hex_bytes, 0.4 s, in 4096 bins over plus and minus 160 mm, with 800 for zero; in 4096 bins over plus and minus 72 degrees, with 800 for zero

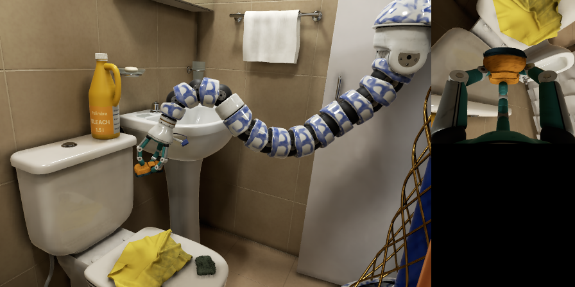R -214 374 958, -37 91 -15, -11 -21 -97, 39, tips 0 -29 147, 27 18 147, -19 11 146. Camera 1130, 1 29 96, 100 -5 0

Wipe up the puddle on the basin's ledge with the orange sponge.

6A269251E87C7BF91ED3F800800800800800800800800800
